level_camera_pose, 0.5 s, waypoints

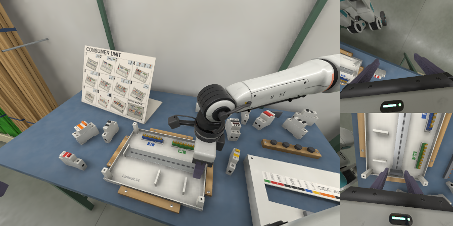R 94 428 222, 1 100 0, 27 -1 96, 58. L -425 309 85, 0 100 0, -95 0 -30, 128. Base. Camera 472, 0 67 75, 100 0 0
R524607305501600500527499596058 L394577271500600500405500470128 B500500500

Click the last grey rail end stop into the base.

R532593311499600501537499593064
